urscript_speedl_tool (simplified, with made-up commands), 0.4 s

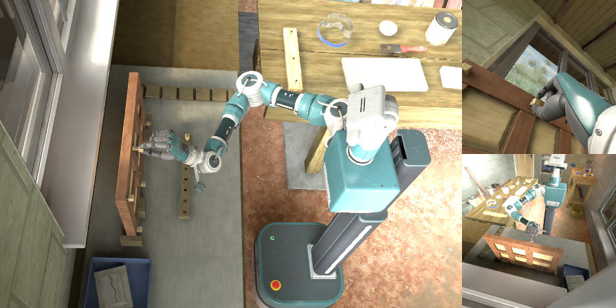R -136 1301 750, -100 3 -4, -3 -100 5, 3, tips 14 33 124, 16 57 125, 6 44 68, -9 40 60, -19 35 59. Base. Camera 1615, 8 86 50, 100 -10 0

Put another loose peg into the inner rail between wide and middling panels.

speedl(in_tool([0.000, 0.002, 0.046, 0.00, 0.00, 0.00]), a=5)
rq_move(255)
set_thumb([0.000, 0.000, 0.000])
set_index([0.000, 0.000, 0.000])
set_middle([0.000, 0.000, 0.000])
set_ring([0.000, 0.000, 0.000])
set_little([0.000, 0.000, 0.000])
set_base([0.000, 0.000, 0.000])
